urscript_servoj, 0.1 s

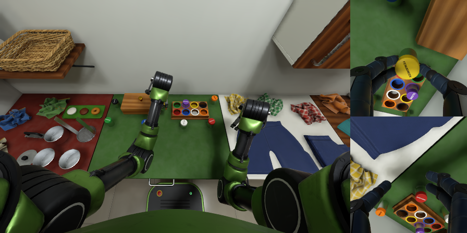R joints 13 2 136 -16 -95 -160, 461 -339 952, 10 0 -99, -76 64 -8, 59, tips 0 -39 146, 12 37 147, -12 37 147. L joints -21 24 106 -22 -95 -153, 594 72 951, 0 0 -100, 97 26 0, 33, tips 0 25 145, 12 -25 147, -12 -26 147. Torso joints 573. Base. Head 0 57. Camera 103 -1 1565, 54 0 -84, 0 -100 0
servoj([0.2356, 0.0366, 2.3676, -0.2720, -1.6583, -2.7878]) # right
rq_move(136) # right
set_thumb([0.000, -0.039, 0.146]) # right
set_index([0.012, 0.037, 0.147]) # right
set_middle([-0.012, 0.037, 0.147]) # right
servoj([-0.3603, 0.4135, 1.8455, -0.3881, -1.6513, -2.6751]) # left
rq_move(188) # left
set_thumb([0.000, 0.025, 0.145]) # left
set_index([0.012, -0.025, 0.147]) # left
set_middle([-0.012, -0.026, 0.147]) # left
set_torso([0.573])
set_base([0.000, 0.000, 0.0000])
set_head([0.0014, 1.0020])

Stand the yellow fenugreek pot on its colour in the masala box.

servoj([0.2362, 0.0366, 2.3676, -0.2710, -1.6584, -2.7879]) # right
rq_move(134) # right
set_index([0.012, 0.037, 0.146]) # right
servoj([-0.4482, 0.5059, 1.6912, -0.3973, -1.6007, -2.6388]) # left
rq_move(219) # left
set_thumb([0.000, 0.012, 0.141]) # left
set_index([0.012, -0.014, 0.144]) # left
set_middle([-0.012, -0.014, 0.144]) # left
